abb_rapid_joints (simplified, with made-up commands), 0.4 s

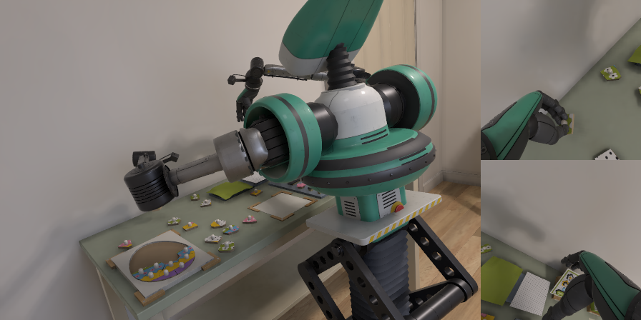R joints 106 25 -78 83 -115 86 -124, 604 -48 1122, 0 0 -100, 100 0 0, 96, tips 15 -12 123, 21 106 124, 4 106 125, -13 107 122, -28 104 102. L joints 71 63 -67 82 68 -54 17, 616 382 911, -1 1 -100, -100 5 1, 6, tips 15 -38 125, 23 -58 125, 6 -58 125, -10 -41 61, -22 -40 55. Torso joints 255. Base. Camera -553 618 1354, 85 -44 -28, -50 -85 -17
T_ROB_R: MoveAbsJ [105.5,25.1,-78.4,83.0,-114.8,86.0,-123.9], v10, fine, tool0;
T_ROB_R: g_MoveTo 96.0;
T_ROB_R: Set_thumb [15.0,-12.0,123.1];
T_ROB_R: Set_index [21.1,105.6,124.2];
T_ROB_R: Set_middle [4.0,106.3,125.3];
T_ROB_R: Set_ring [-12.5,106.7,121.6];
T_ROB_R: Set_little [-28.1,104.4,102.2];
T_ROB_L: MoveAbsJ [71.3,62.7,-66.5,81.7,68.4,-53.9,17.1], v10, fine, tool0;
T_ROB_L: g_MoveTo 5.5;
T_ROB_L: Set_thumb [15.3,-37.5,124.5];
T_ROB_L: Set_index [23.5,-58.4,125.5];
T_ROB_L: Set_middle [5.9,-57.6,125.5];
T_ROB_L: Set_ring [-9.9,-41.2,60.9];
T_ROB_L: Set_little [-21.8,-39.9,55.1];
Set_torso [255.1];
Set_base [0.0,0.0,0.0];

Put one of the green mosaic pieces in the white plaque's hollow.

T_ROB_R: MoveAbsJ [105.6,25.1,-78.4,83.0,-114.8,86.1,-123.8], v10, fine, tool0;
T_ROB_L: MoveAbsJ [67.6,81.1,-68.0,108.5,49.0,-70.5,71.5], v300, fine, tool0;
T_ROB_L: g_MoveTo 0.0;
T_ROB_L: Set_thumb [15.8,-41.7,123.6];
T_ROB_L: Set_index [23.1,-57.2,125.1];
T_ROB_L: Set_middle [5.8,-55.2,124.5];
T_ROB_L: Set_ring [-10.0,-41.4,61.3];
T_ROB_L: Set_little [-21.5,-40.0,54.7];
Set_torso [253.9];
Set_base [-0.1,0.1,0.0];
